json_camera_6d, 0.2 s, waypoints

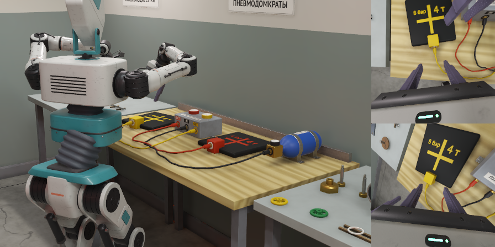R -179 -143 2648, -36 83 43, 80 51 -32, 70. L -342 -133 2618, 18 89 43, 73 17 -66, 70. Base. Camera 708, 0 -97 -25
{"right": {"position": [-0.179, -0.143, 2.648], "rotation": [0.485, -0.224, 0.846, 0.796, 0.513, -0.320], "gripper": 0.070}, "left": {"position": [-0.342, -0.133, 2.618], "rotation": [0.659, -0.431, 0.617, 0.731, 0.171, -0.661], "gripper": 0.070}, "base": [0.000, 0.000, 0.000]}

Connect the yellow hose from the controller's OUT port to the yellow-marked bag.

{"done": true}
